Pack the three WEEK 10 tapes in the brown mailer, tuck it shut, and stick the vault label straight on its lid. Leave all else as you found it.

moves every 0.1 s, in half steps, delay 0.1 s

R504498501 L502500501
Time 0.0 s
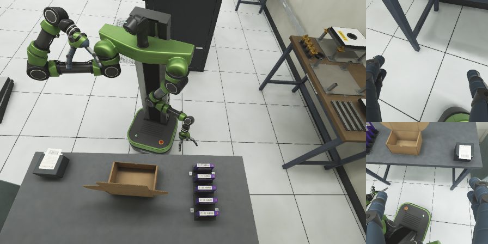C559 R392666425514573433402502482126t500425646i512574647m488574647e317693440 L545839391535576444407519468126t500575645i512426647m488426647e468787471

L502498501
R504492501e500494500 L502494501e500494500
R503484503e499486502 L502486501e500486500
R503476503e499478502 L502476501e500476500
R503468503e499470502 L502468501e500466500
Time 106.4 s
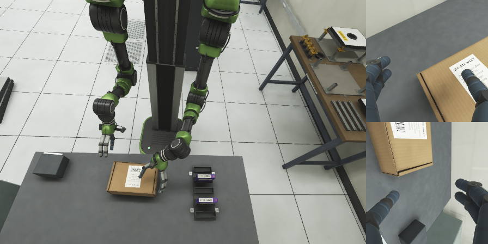C559 R427717332496561421497421439090t500446646i512553647m488553647e437701445 L486724297468562428417519553114t500566646i512435647m488434647e540699408

L584466571516474510500
L566472554513478506500
L543482536
hold
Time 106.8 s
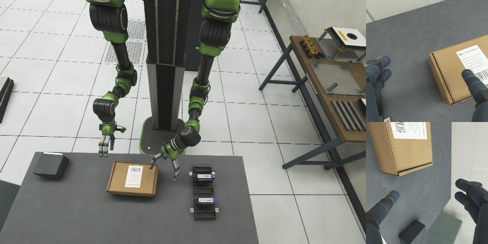C559 R427717332496562421497421439090t500446646i512553647m488553647e437701444 L499718308475566429410511542115t500566646i512435647m488434647e544701421

hold
hold
hold
hold
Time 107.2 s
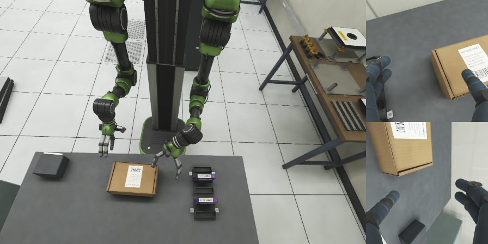C559 R427717332496562421497421438090t500446646i512553647m488553647e437701444 L501718309477567429409510540115t500566646i512435647m488434647e545701423

hold
hold
hold
hold
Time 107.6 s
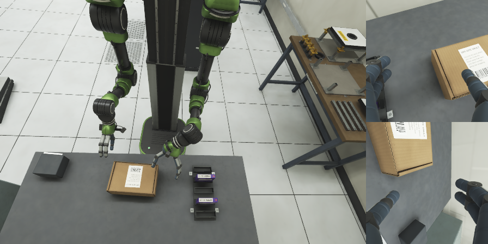C559 R427717332496562421497421439090t500446646i512553647m488553647e437701444 L501718309477567429409511540115t500566646i512435647m488434647e545701423

hold
hold
hold
hold
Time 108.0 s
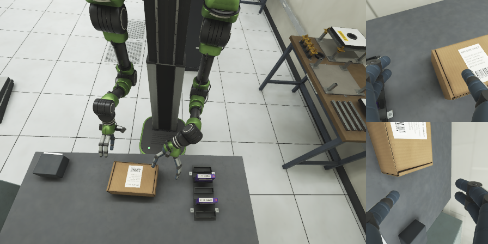C559 R427717332496562421497421439090t500446646i512553647m488553647e437701444 L501718309477567429409511540115t500566646i512435647m488434647e545701423

done
